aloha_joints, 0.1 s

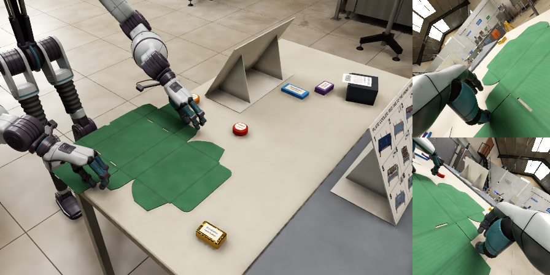R joints 29 37 -34 88 44 -32 -2, 744 -215 828, 32 15 -94, 84 42 35, 23, tips 19 37 153, 30 80 155, 6 80 154. L joints 27 28 -34 94 -4 -50 30, 753 198 834, 37 18 -91, -92 20 -33, 58, tips 24 -21 153, 30 -99 155, 6 -99 154. Torso joints 569. Base. Camera 1503 -543 1618, -52 57 -63, 74 67 0
[0.471, 0.481, -0.587, 1.637, -0.071, -0.864, 0.517, 0.49, 0.024, -0.021, 0.153, 0.030, -0.099, 0.155, 0.006, -0.099, 0.154, 0.505, 0.645, -0.591, 1.544, 0.766, -0.557, -0.041, 0.19, 0.019, 0.037, 0.153, 0.030, 0.080, 0.155, 0.006, 0.080, 0.154, 0.569, 0.000, 0.000, 0.000]

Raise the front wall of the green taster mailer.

[0.421, 0.498, -0.576, 1.699, -0.099, -0.868, 0.530, 0.65, 0.029, -0.001, 0.153, 0.030, -0.099, 0.155, 0.006, -0.100, 0.154, 0.437, 0.666, -0.555, 1.624, 0.712, -0.573, 0.012, 0.34, 0.021, 0.020, 0.156, 0.030, 0.081, 0.155, 0.006, 0.081, 0.154, 0.567, 0.000, 0.000, 0.000]
